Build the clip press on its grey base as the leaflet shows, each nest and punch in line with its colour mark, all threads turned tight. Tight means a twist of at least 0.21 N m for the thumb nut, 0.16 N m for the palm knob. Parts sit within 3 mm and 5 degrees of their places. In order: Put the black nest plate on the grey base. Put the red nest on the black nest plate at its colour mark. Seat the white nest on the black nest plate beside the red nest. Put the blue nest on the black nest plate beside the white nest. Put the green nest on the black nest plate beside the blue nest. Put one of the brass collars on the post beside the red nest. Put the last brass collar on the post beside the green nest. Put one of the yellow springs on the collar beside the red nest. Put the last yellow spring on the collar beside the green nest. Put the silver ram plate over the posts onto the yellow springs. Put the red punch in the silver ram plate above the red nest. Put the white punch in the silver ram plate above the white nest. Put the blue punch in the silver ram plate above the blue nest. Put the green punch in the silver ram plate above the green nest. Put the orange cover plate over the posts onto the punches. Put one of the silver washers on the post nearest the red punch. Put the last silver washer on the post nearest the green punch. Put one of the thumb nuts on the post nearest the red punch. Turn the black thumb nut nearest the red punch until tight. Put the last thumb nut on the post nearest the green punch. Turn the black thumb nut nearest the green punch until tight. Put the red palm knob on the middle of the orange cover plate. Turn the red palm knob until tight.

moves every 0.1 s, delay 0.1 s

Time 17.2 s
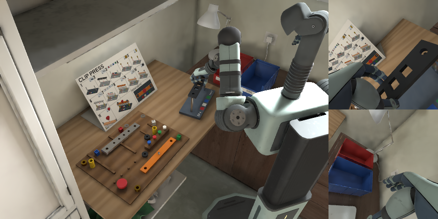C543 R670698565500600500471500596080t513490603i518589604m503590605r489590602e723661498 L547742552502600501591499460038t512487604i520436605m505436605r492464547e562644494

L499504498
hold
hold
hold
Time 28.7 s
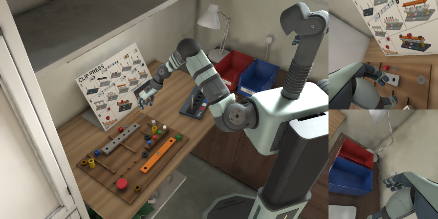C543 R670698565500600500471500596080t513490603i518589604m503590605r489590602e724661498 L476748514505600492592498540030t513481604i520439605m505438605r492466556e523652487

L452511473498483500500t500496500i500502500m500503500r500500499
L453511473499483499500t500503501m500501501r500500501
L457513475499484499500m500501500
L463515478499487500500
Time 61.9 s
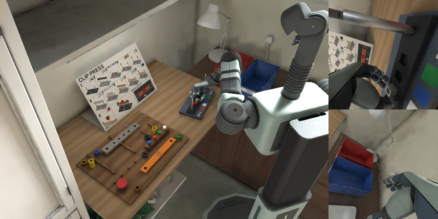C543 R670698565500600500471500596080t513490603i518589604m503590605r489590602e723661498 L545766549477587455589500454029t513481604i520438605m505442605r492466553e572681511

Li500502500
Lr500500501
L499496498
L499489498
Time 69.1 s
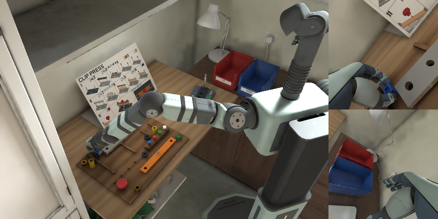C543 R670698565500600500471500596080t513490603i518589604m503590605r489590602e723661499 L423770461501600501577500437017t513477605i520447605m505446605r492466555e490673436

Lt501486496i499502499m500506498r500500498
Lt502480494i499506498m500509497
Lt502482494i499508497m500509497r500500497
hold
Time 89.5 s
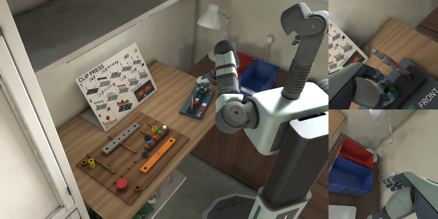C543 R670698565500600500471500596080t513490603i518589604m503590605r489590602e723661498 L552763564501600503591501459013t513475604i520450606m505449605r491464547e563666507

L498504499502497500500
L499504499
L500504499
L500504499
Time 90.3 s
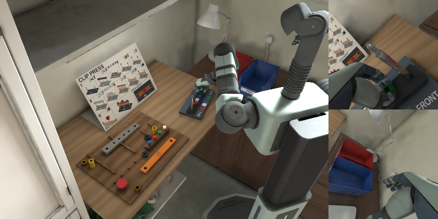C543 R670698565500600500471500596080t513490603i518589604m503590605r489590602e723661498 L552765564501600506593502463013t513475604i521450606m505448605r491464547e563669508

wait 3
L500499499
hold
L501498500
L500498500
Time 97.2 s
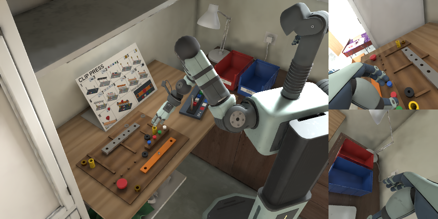C543 R670698565500600500471500596080t513490603i518589604m503590605r489590602e723661499 L491743483465592518545500589035t512484604i520437605m506437605r492466556e521642475

L483508444
L485509444e474507463
L486509443e477507461
L485509444e484504464
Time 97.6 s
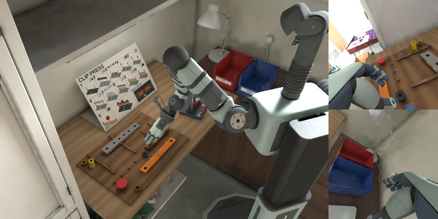C543 R670698565500600500471500596080t513490603i518589604m503590605r489590602e723661499 L484747460464592517541499591035t512484604i520437605m506437605r492466556e510644461

L485507446e480511447
L487508449e479518433
L489510448e494505454
L489510445e509489486
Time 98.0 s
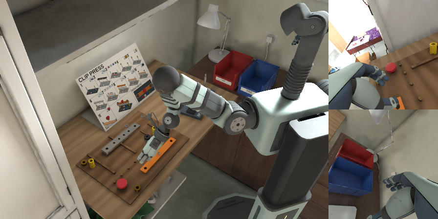C543 R670698565500600500471500596080t513490603i518589604m503590605r489590602e723661499 L478752438464592518542499591035t512484604i520437605m506437605r492466556e502649438

L488510448e509488499
L490513456e501499500
L492518469e491511506
L496524483e484521514
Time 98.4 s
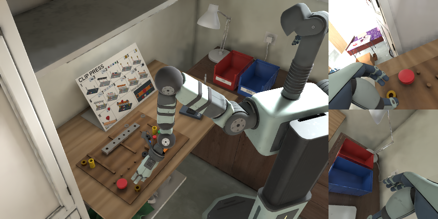C543 R670698565500600500471500596080t513490603i518589604m503590605r489590602e723661499 L473757419464592517542500591035t512484604i520437605m506437605r492466556e504646434

L499524492e484524516
L500518497e488519512
L501509499e493511506
L502503500
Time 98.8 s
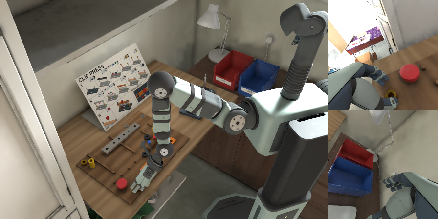C543 R669698565500600500471500596080t513490603i518589604m503590605r489590602e723661499 L472766416464592517542500591035t512484604i520437605m506437605r492466556e498655439

hold
hold
hold
L500501499
L501504498
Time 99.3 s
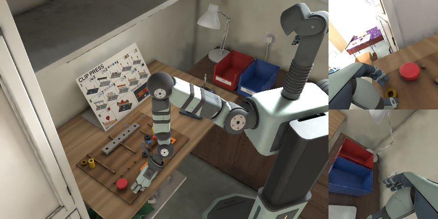C543 R670698565500600500471500596080t513490603i518589604m503590605r489590602e723661499 L473766416464592517541499591035t512484604i520437605m506437605r492466556e497656440

L501505498e497507505
L501505498500499500500e497507507
L501505499e497507505
L501506499e496507503
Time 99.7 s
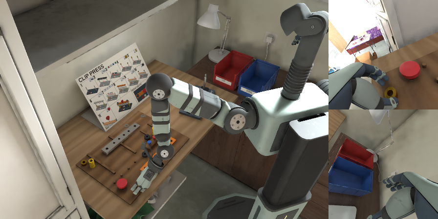C543 R670698565500600500471500596080t513490603i518589604m503590605r489590602e723661499 L473768415464592517541500591035t512484604i520437605m506437605r492466556e496659442

L501506498e497507503
L501506498e497507502
L501505499
L500505499
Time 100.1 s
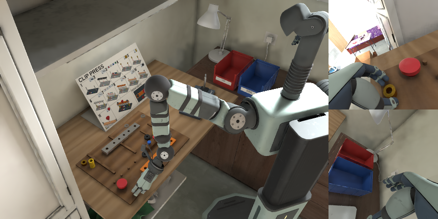C543 R670698565500600500471500596080t513490603i518589604m503590605r489590602e723661499 L473771415464592517541500591035t512484604i520437605m506437605r492466556e494661442

hold
hold
L501500500t500499500i499502500m500500501
Lt500495500i499505500m500504500
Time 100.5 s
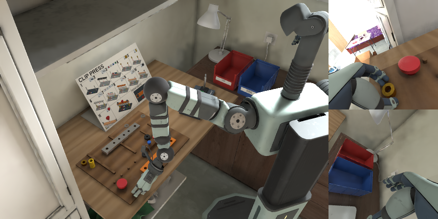C543 R670698565500600500471500596080t513490603i518589604m503590605r489590602e723661499 L473772415463592517541500591035t512484604i520437605m506437605r492466556e494662442

Li500505500m500505500
Lt500495500i500505500
Lt500496500i500505500m500505500
Lt500496500i500506500m500505500
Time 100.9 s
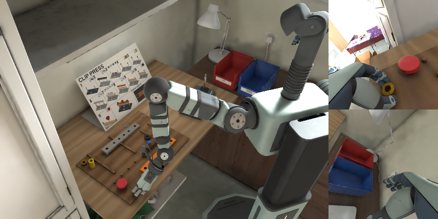C543 R670698565500600500471500596080t513490603i518589604m503590605r489590602e723661499 L473772415464592517541500591024t513479604i520443605m506441605r492466556e494662442

Lt500496500i500506500
Lt500501500i500501500m499505500
Lt500496499i499503499m499501500
Lt501485496i499508497m499505498r500500498
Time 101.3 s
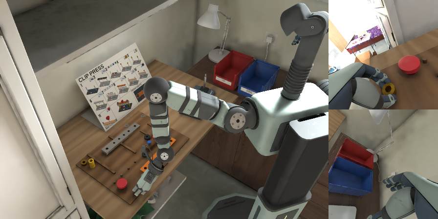C543 R670698565500600500471500596080t513490603i518589604m503590605r489590602e723661499 L473772415463592517541500591021t512479605i520445606m505445605r492466556e494662442

Lt503475491i498513496m499509496
Lt503472489i498514495m500511495r500500497
Li498515495m500512495
Lt503476491m500511495r500500498
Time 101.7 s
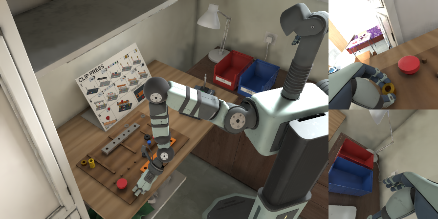C543 R670698565500600500471500596080t513490603i518589604m503590605r489590602e723661499 L473772415464592517541500591017t512476604i520446606m505445605r492466554e494662442

Lt503482494i498512496m500508496r500500498
Lm499508497r500500498
Lr500500498
Lr500500498
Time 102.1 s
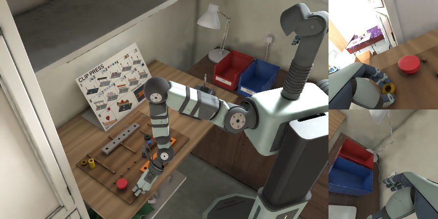C543 R670698565500600500471500596080t513490603i518589604m503590605r489590602e723661499 L473772415464592517541500591018t512476604i521446606m505445605r492466551e494662442

L500498499
L500495499m500508497r500499498
L501488499
L501481499
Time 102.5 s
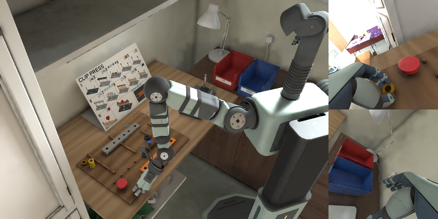C543 R670698565500600500471500596080t513490603i518589604m503590605r489590602e723661499 L473771415464592517541500591017t512476604i521446606m505446605r492466549e494662442

L502474503e515476517
L503470509r499499499e520473525
L506471518e523474528
L508475528e525477528
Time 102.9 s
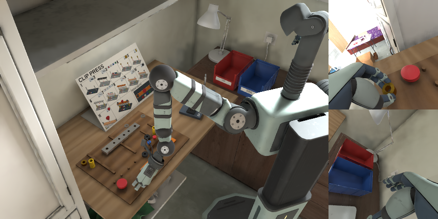C543 R670698565500600500471500596080t513490603i518589604m503590605r489590602e723661499 L473760418463592517541500591017t512476604i521446606m505446605r492464547e503649451

L510480538
L511485545
L512490550e514491516
L513491552e499495488
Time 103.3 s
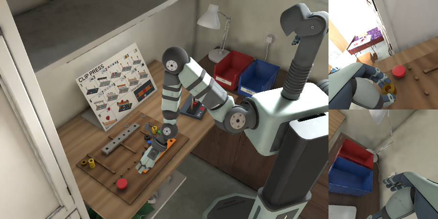C543 R670698565500600500471500596080t513490603i518589604m503590605r489590602e723661499 L478752435463592516541500591017t512476604i521446606m505446605r491464547e513643464

L513490552t504480494i497513496m500508497e500497494
L512489551t504478492i497514495m500509496e514496519
L512490553e523494530
L514490555500501500500t503482494i498513496m500507497e525495530
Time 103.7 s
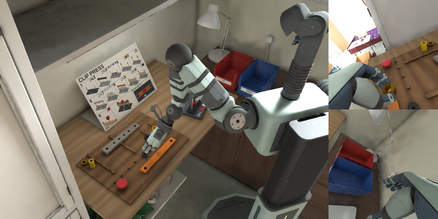C543 R670697564500600500471500596080t513490603i518589604m503590605r489590602e723661499 L483748457463592516540500592017t512476604i520446606m505446605r491464547e517641467

L517490552501504500500
L519490549501507500500
L523491545500513499500
L527491543500518499500
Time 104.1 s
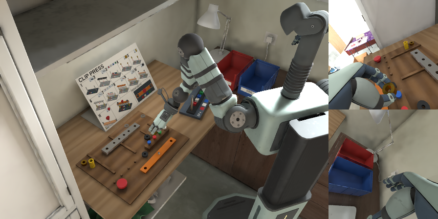C543 R670698565500600500471500596080t513490603i518589604m503590605r489590602e723661499 L489744476464591518545500589018t513476604i520446606m505446605r491464547e525640475

L531490540501523500500
L535490539501527500500
L537490538500530500500e522493502
L536491537500531500500e517494500
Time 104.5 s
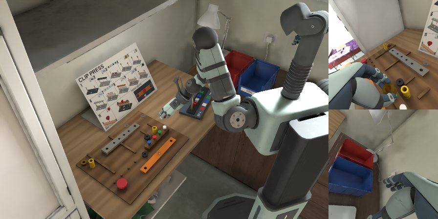C543 R670698565500600500471500596080t513490603i518589604m503590605r489590602e723661499 L502740494471591529570500571018t513476604i520446606m505446605r491464547e538636480

L535491537501530500500
L536490538501530499500
L535490537500530500500t501480493i498514495m500508497
L535491538500530500500t501482494i498513495m500507497
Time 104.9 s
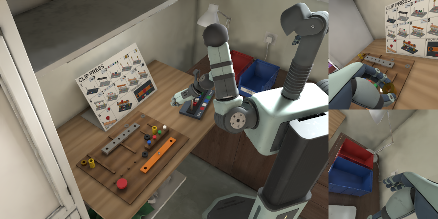C543 R670698565500600500471500596080t513490603i518589604m503590605r489590602e723661499 L518737511486591538594500534018t513476604i520446606m505446605r491464547e547633479

L531495534500526500500
L526500529501522499500
L520505521501517499500i499512496
L513507514500512500500
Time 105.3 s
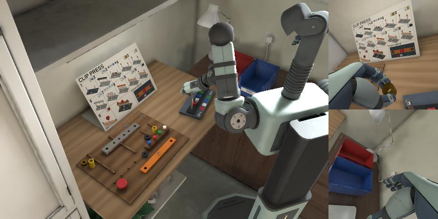C543 R670698565500600500471500596080t513490603i518589604m503590605r489590602e723661499 L532734526502591540600500496017t512476604i519446605m505446605r491464547e550632479

L507508507500507500500
L502507501
L500504499
L499501498
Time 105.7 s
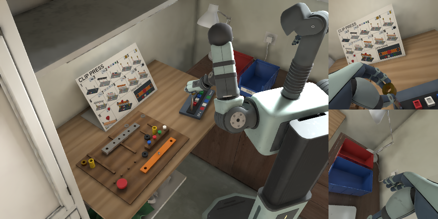C543 R670698565500600500471500596080t513490603i518589604m503590605r489590602e723661499 L536738530507591540599500484017t511476604i521446605m505446605r491464547e550634482

hold
L499500498
hold
hold
L499500499499500500500
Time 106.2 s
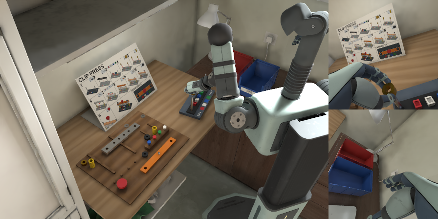C543 R670698565500600500471500596080t513490603i518589604m503590605r489590602e723661499 L536738530507591540599499485017t511476604i521446605m505446605r491464547e550635483

L498500498497500500500t504481494i497513496
L497501498496500501500
L498502498
L499503499
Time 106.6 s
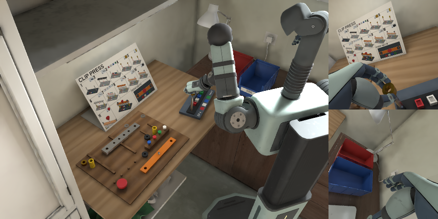C543 R670698565500600500471500596080t513490603i518589604m503590605r489590602e723661499 L536739530506593536599500485018t512476604i520446606m505446605r491464547e550635483

L499504499
L499504499
L500505498
L500505498
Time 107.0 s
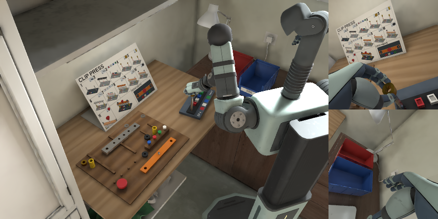C543 R670698565500600500471500596080t513490603i518589604m503590605r489590602e723661499 L536741530506593536599500485018t512476604i520446606m505446605r491464547e550636484

L500505498
L499504499
L499505499
L499505499
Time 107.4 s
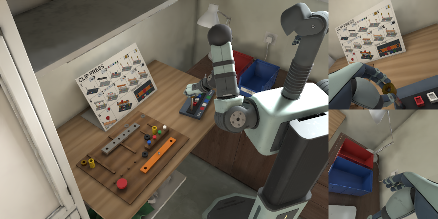C543 R670698565500600500471500596080t513490603i518589604m503590605r489590602e723661499 L536743530506593536599500485018t512476604i520446606m505446605r491464547e551638486

L500505499
L500504499
L500505498
L499504499
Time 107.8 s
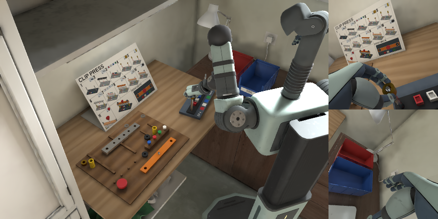C543 R670698565500600500471500596080t513490603i518589604m503590605r489590602e723661499 L536745530506593536599500485018t512476604i520446606m505446605r491464547e551640489

L499502499
hold
hold
L499503499
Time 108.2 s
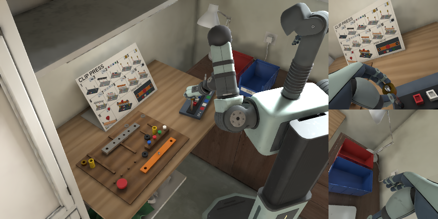C543 R670698565500600500471500596080t513490603i518589604m503590605r489590602e723661499 L536746530506593536599500485018t512477604i520446606m505446605r491464547e551640489

L499507499e496508507
L500514499
L500519499
L500522499
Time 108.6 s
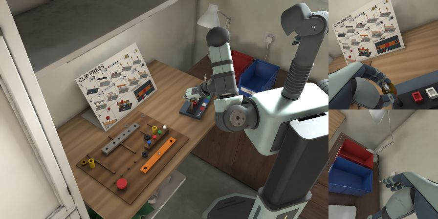C543 R670698565500600500471500596080t513490603i518589604m503590605r489590602e723661499 L536751530506593536599500485018t512477604i520446606m505446605r491464547e551645494

L500523498
L500524498t502481494m501506498
L500523499
L499519499
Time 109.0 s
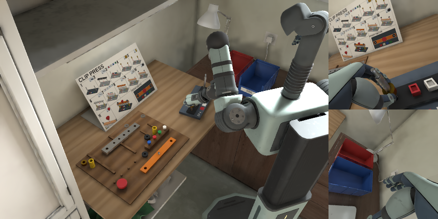C543 R670698565500600500471500596080t513490603i518589604m503590605r489590602e723661499 L536761530505593536599500485018t511476604i520446606m506446605r491464547e553654501

L500515499
L500509499
L499505499t503486496i498510497m500505498
Lt501495499i499503499m500502499
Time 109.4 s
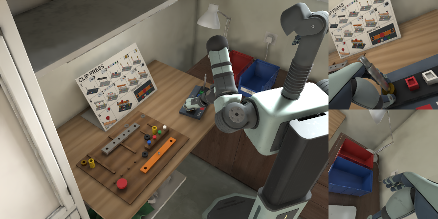C543 R670698565500600500471500596080t513490603i518589604m503590605r489590602e723661499 L536766530505593536599500485018t511477604i520446606m506445605r491464547e553658503

Lt501500500i500499500m500499500
Lt500501500
L500500498i500499500m500499500
Lt500501500m500499500
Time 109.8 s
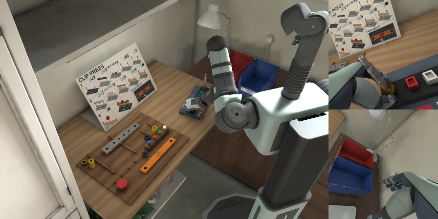C543 R670698565500600500471500596080t513490603i518589604m503590605r489590602e723661498 L536766530506593536599500485021t511479605i520445606m506444605r491464547e553658503

Lt500502500i500497500m500497500
Lt501506499i500492499m500493500r500501502
Lt501506500m500493500r500502505
Lt501504500m499496500r501502506
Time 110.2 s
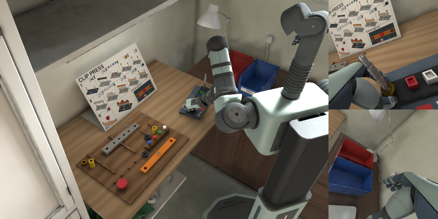C543 R670698565500600500471500596080t513490603i518589604m503590605r489590602e723661498 L536766530506593536599500485030t511482604i520440605m506439605r491465548e553659503

hold
Lr500500504
hold
Lt501500500i500501500
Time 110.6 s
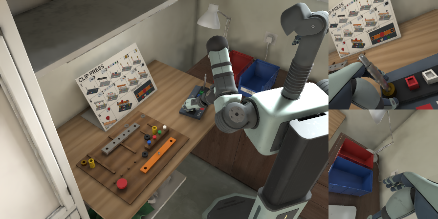C543 R670698565500600500471500596080t513490603i518589604m503590605r489590602e723661499 L536766530506593536599500485035t512485604i520436605m505437605r492466554e554659503

hold
hold
L499492499
L499482499
L499468499
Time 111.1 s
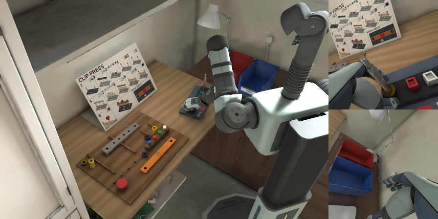C543 R670698565500600500471500596080t513490603i518589604m503590605r489590602e723661499 L536763530505593536599500485035t513485604i520437605m505437605r491466555e553655502

L499457499
L499449498
L498446497
L492454494500499500500
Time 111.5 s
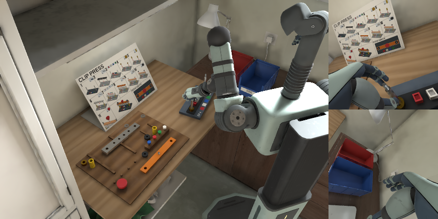C543 R670698565500600500471500596080t513490603i518589604m503590605r489590602e723661498 L536743529506593537599500485035t513485604i520437605m505437605r491466555e551638487

L485465490500497500500
L473481483500495500500
L463495476501493500500e471497482
L457505471501492500500
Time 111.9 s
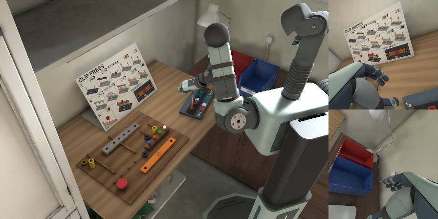C543 R670698565500600500471500596080t513490603i518589604m503590605r489590602e723661499 L528733525504593537599500490035t513485604i520437605m505437605r491466555e546631476

L454508470500491500500
L454508469500491500500
L454508468501491500500
L454508469501491500500
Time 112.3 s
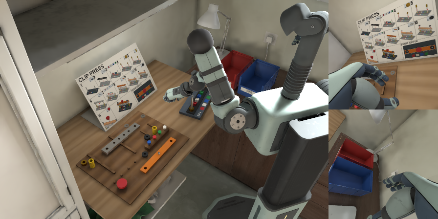C543 R670698565500600500471500596080t513490603i518589604m503590605r489590602e723661499 L509737512500593538600499502035t513485604i520437605m505437605r491466555e531633470

L454509469500490500500
L454509469500490500500
L454509469500491501500e469515468
L454508469501491501500
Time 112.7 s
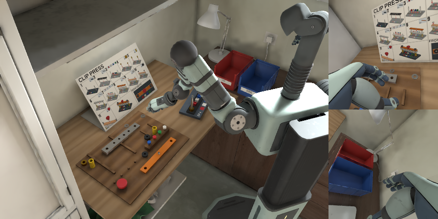C543 R670698565500600500471500596080t513490603i518589604m503590605r489590602e723661499 L489741500495592538599499516035t513485604i520437605m505437605r491466555e517637458

L454509469501491500500
L455509469500491500500e490506481
L455509469500491501500e500499499
L455507469500490501500e504497510
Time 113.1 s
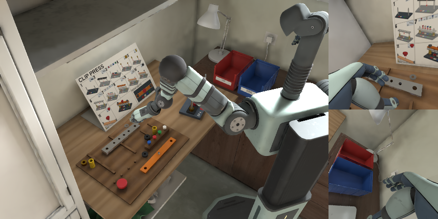C543 R670697564500600500471500596080t513490603i518589604m503590605r489590602e723661499 L470745487490592537596499528035t513485604i520437605m505437605r491466555e508642445

L456507470500490500500e502500515
L456508470500491500500e499505519
L455508470501491501500e495510520
L455508469501491501500e489515510
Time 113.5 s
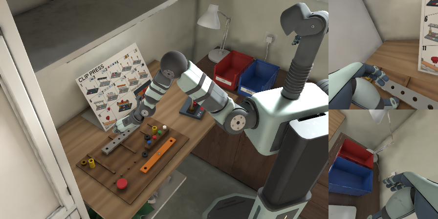C543 R670698565500600500471500596080t513490603i518589604m503590605r489590602e723661499 L451749475485592536591499541035t513485604i520437605m505437605r491466555e508642450

L455508469501491501500
L455509469500491500500
L455509469500491500500
L456509470501491500500
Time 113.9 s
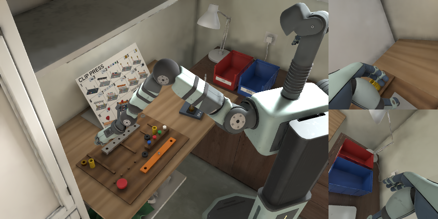C543 R670698565500600500471500596080t513490603i518589604m503590605r489590602e723661499 L429753461480592534584499554035t513485604i520437605m505437605r491466555e500652450

L458509471501491501500
L463512474500492501500
L471516480500494501500
L483521488
